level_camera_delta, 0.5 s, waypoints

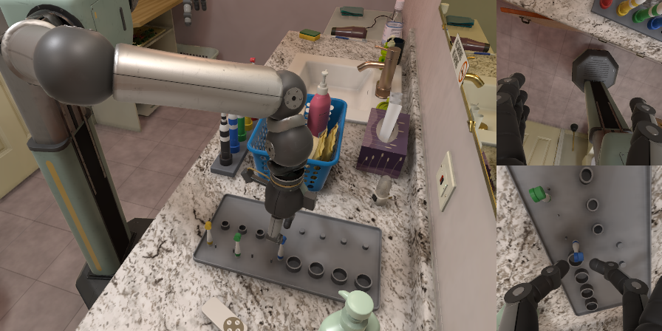R 71 567 469, 2 100 6, 49 -6 87, 25, tips 0 -22 145, 23 103 129, 0 21 147, -23 102 129. L -169 324 1111, 0 100 0, -6 0 -100, 126, tips 0 76 145, 23 -74 147, 0 -74 147, -23 -74 147. Base. Camera 670, 0 64 77, 100 0 0

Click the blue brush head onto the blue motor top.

R500518501500503500500t500500500i500500500m500500500r500500500 L500500500500500500500 B500500500
